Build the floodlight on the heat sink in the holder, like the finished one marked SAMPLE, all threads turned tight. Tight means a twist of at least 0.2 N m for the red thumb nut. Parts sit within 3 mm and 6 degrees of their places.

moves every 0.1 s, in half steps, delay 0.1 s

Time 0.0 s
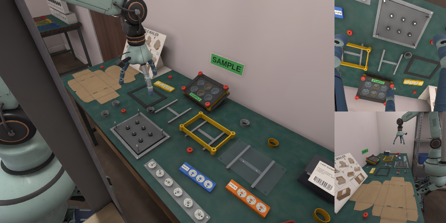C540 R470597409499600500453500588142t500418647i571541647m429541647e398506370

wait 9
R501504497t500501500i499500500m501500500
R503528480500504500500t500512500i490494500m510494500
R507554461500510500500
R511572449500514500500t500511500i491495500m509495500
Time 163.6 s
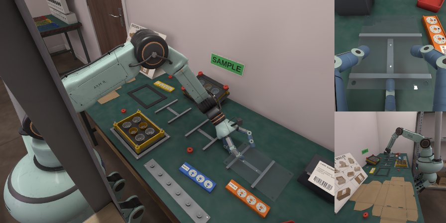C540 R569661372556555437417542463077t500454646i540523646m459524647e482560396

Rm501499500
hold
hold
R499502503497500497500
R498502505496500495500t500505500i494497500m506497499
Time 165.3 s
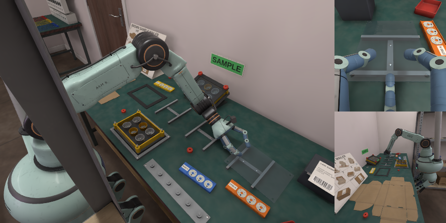C540 R567661374559545433420544459049t500466646i528516646m472516647e482563399

R498500501497500497500t500513495i485491493m516491492
R499500503497500497500t500503499i496497498m506497497
R499498503497500497500t500502501i500500502m501499501
R498498501497500497500t500493506i512507508m488507508
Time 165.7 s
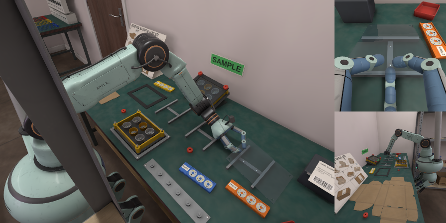C540 R567661375561541432422546458013t500481641i511506639m489506639e482564400

R498500501497500497500t500494504i507504506m493504506
R498500501497500497500t500498501i500500501m500500501
R500500500494500496500t500505497i491495496m510494495
R500500500t500503501i501501502m498501501
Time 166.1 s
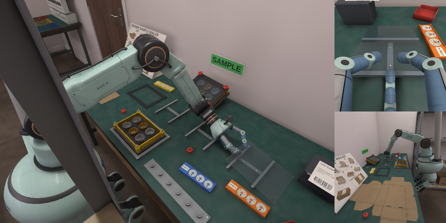C540 R567660375562538431423546457030t500475646i518510645m481511646e482565401

R499498503497500497500t500502500i499500500m502499499
R499496503496500495500t500506498i494497497m508495496
Rt500514493i482490489m520488489
R500498500497500497500i484491491m518490490
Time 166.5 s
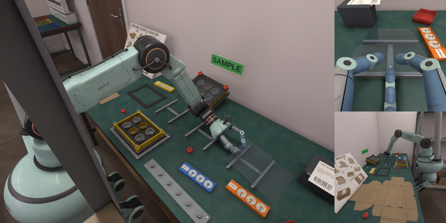C540 R567660375563534430424547455016t500481644i512507643m487508643e482567402

R500498500495500498500t500514493i483490488m518490487
R500498500497500497500t500507496i487496492m516492489
Rt500505499i491498497m512494494
Rt500503500i493500498m510495496
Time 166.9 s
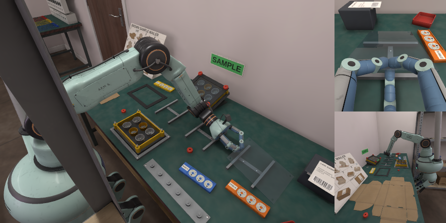C540 R567660375563531429425548454002t500490640i506500639m491504641e483568402

Rt500505499i491498496m513494494
Rt500508496i488496493m515492490
Rt500509495i487495491m517491488
Rt500509494i486495490m518490487
Rt500512494i483493489m520489486
Rt500513493i482493488m521488485
Rm522488485
Rt500513492i481493487m523488484
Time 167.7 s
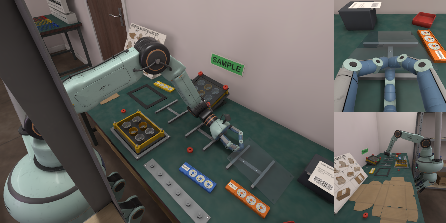C540 R567660375563531429425548454001t500490642i506500641m491504643e483568402

Ri482493488m522488484
Rt500513493
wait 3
R498482501497500497500
R495464504494500496500
R494456507494500496500
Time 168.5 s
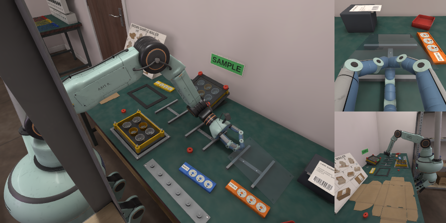C540 R567657375564529429426548453000t500490643i506500641m491504643e482567402

R496454506494500496500
R496456506494500496500
R494456507494500496500
R494458507493500494500
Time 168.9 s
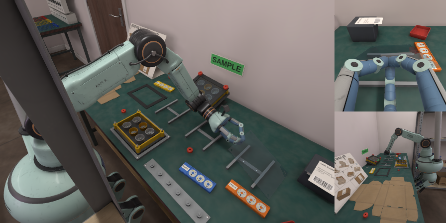C540 R565647377565524428427548451001t500490643i506499642m492504643e480562403

R490462508
R464478518496500495500
R436492528494502496500
R415502536494502496500
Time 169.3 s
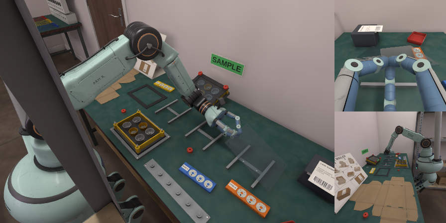C540 R560641379566520427429549449001t500490643i506499642m492504643e476556404

R404502540494500496500
R401504539494500496500
R401504539496502495500
R402502541496502495500
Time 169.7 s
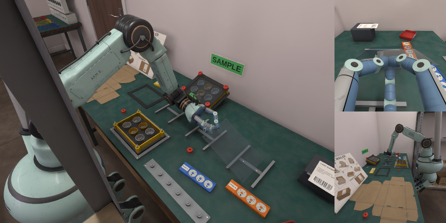C540 R539641388567515427431549447001t500490643i506499642m492504643e469553412

R402502541495502498500
R402504541495502498500
R400504542494502496500t500514491i481494486m521488485
R402504541494504496500
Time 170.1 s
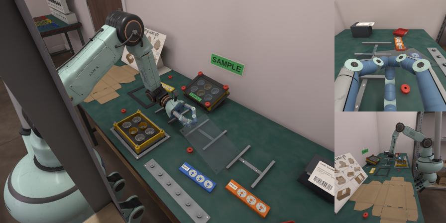C540 R518641397567512427432550446001t500490643i506499642m492504643e460551421

R402504541494504496500
R401504539494502496500
R402502541494502496500
R402502541
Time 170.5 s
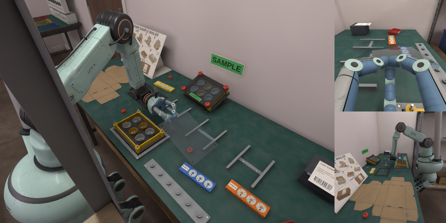C540 R496642406567507426433550444001t500490643i506499642m492504643e449553431

R402504541495502498500
R400504540494502496500
R402504541494502496500
R402504541494502496500
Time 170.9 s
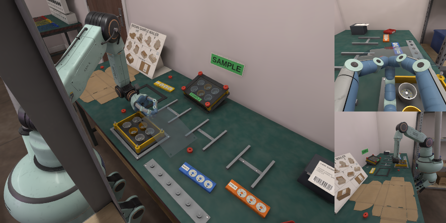C540 R475642415567503426434549443001t500490643i506499642m492504643e435555440

R402504541496502495500
R400502542496502495500
R404502540494502496500
R415504534
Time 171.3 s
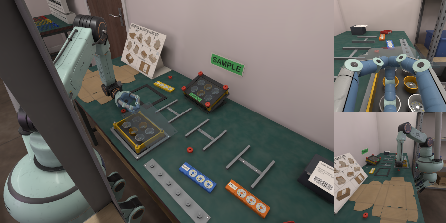C540 R454642424567499426436550442001t500490643i506499642m492504643e420559447

R430504529497502497500
R461502517
R487500505
hold
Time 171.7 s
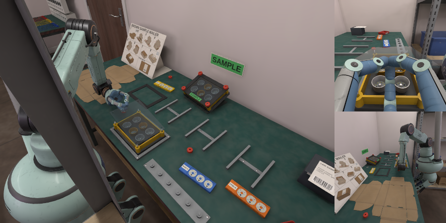C540 R442643429566497425436550441001t500490643i506499642m492504643e410563450

R500500500
hold
R500500500497500499500
R502500499499500498500
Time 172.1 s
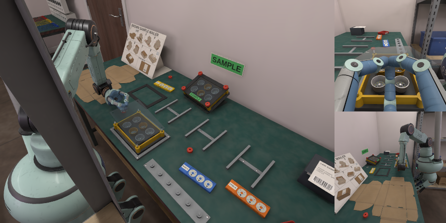C540 R442643429566497425436549441001t500490643i506499642m491504643e410563450

R504502499504500499500
R504504499506502498500
R503502497507502497500
R503502497
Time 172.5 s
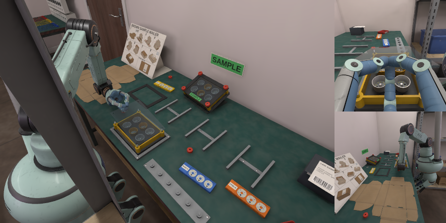C540 R442643429566498424436552443001t500490643i506499642m492504643e410563450

R502500499502500499500
Rm520487485
hold
hold
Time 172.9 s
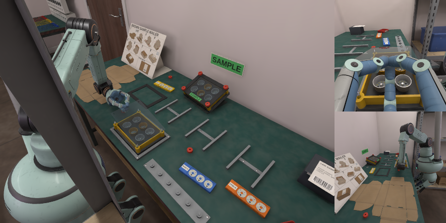C540 R443644428565500424436553445001t500490643i506499642m491504643e411562449

R499504498
R497508499497498499500
R497510499
R499510498
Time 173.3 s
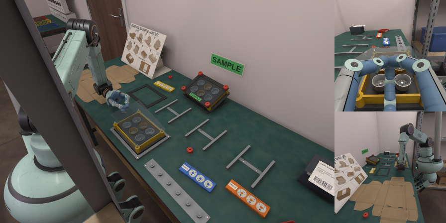C540 R442645428566499425437553444001t500490643i506499642m491504643e410563450

R500510500
R500510500
hold
hold
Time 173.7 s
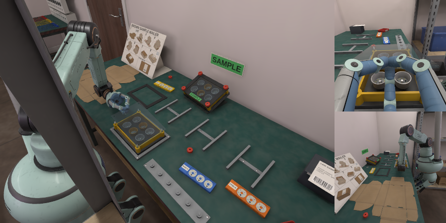C540 R442647428566499425437553443001t500490643i506499641m491504643e410565451

hold
R500490500
R500480500
R500476500
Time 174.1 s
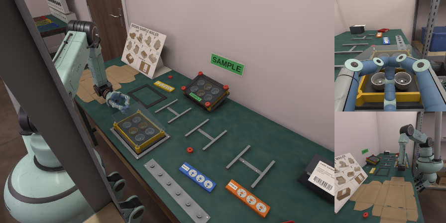C540 R442645428566499425437553443001t500490643i506499641m491504643e410564450

R500478500
R500486500
hold
R500500500499500498500
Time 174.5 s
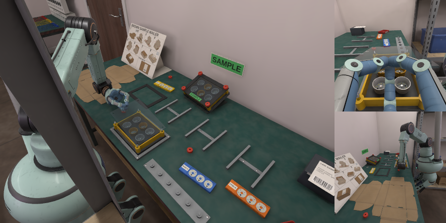C540 R442642428566499425437553444001t500490643i506499641m491504643e410560449

hold
R498502501
R495508504497498497500
R491514505
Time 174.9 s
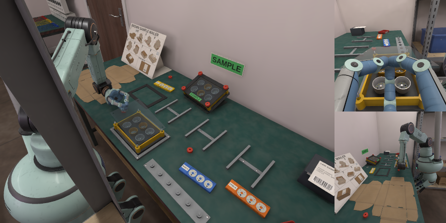C540 R442642428566499425437553443001t500490643i506499641m491504643e410561449

R493512505497498497500
hold
hold
hold
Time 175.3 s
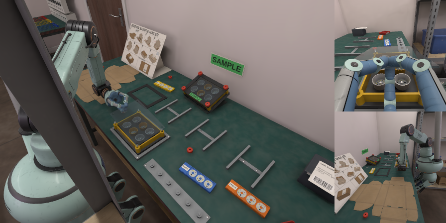C540 R441644429567496426439553442001t500490643i506499641m491504643e409564451

R499504498498500501500
R499510498
R500512500
R500510500500500500500
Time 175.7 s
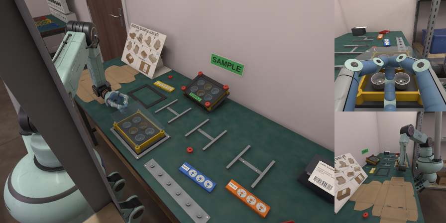C540 R441646429567496426438553441001t500490643i506499641m491504643e409565451

R500506500
hold
hold
hold
R500504500507500506500
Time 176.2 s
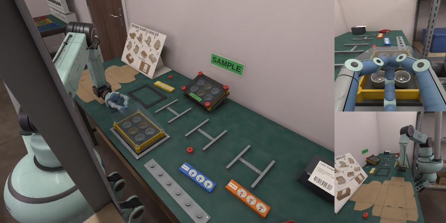C540 R441647429567497426438553442001t500490643i506499641m491504643e409566451

R500508500514500514500
R500510500516500515500
R500512500514500514500
R501514502513500512500t500513492m520488486
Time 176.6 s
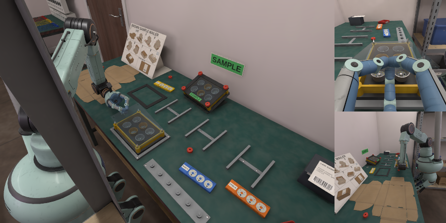C540 R441649429567510426433552447001t500490643i506500641m491504643e409561449

R499518503511500511500
R498518501510500509500i482493487
R498518501510500509500
R498516501510500509500
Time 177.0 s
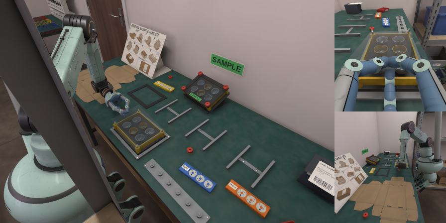C540 R441653429566521428429551451001t500490643i506499641m491504643e409558448

R500514500509500507500t500514491i481493486m522487484
R500512500509500507500
R501508502508500510500t500513493i482494488m521488485
R500500504510500509500t500511494i484495490m519489487
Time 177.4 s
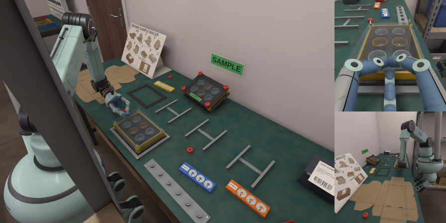C540 R440657429564530429426550454001t500490643i506499641m491504644e410556447

R496492508510500509500t500508496i488497493m514492491
R496490506510500509500t500503498i496499498m505497497
R497492503512500510500t500499500i500500499m500500499
R497492503513500512500t500497500i502501500m498501500
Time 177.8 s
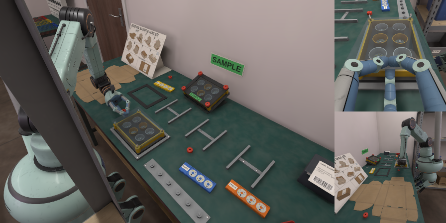C540 R440656430562539432423548458003t500490643i507499642m490505645e411551444

R499494503513500512500t500500499i500500499m501499499
R502500499513500512500t500499499i501500500m500500499
R502504499513500512500t500495501i507505502m494503500
R501506497512500510500t500493502i509508503m492505500
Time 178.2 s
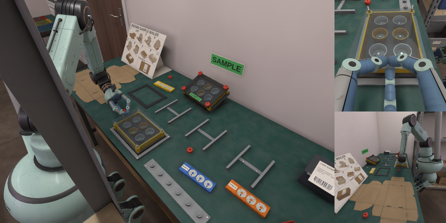C540 R440656430558551436419545462006t500487643i508500642m488506645e412544440

R502506499510500509500t500492503i510509504m491506501
R499506503507500506500t500494502i507507503m493505500
R496504506m495503500
R491498510t500498501i502503501
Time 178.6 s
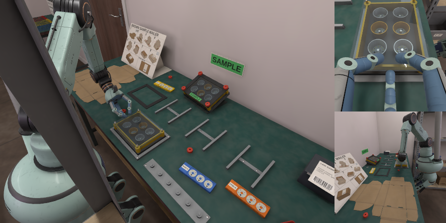C540 R440657430555558440416542465029t500479646i518509645m478513646e414540437

R490490512t500494501i506504501m497502501
R488472513m499501501
R488454513
R489450511t500498500
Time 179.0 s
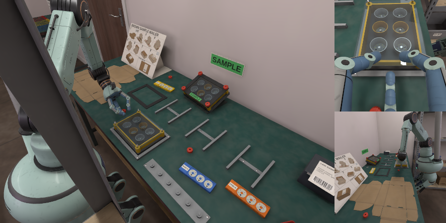C540 R438653433555558440416542465038t500473647i523513647m475515647e412539436

R491456510i501501500m501499500
R494472507
hold
hold
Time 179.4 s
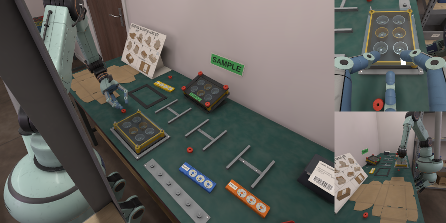C540 R436645435555558440416542465040t500472647i524514647m476514647e411533431

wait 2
Rt500499500m499500500
Rt500492502i507504502m493504502
Rt500478505i522513505m478513505
Rt500461503i535520502m463522502
Rt500457499i539523498m460523498
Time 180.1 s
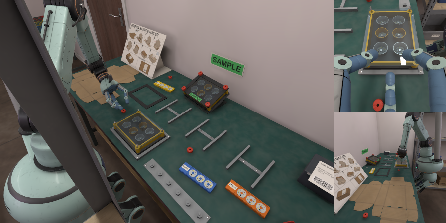C540 R436645435555558440416542465055t500464649i531518649m470517649e411533431

Rt500469496i529517495m471517495
Rt500482496
Rt500491497
Rm498501499
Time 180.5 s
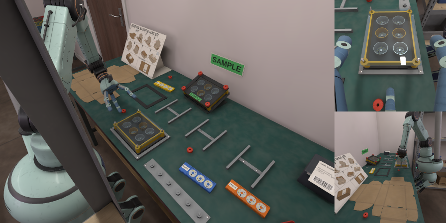C540 R436645435555558440416542465142t500422648i569540647m431540647e411533431

hold
Rt500506501i495497500m505497500
Rt500514500i489494500m510494500
Ri490494500m510494500
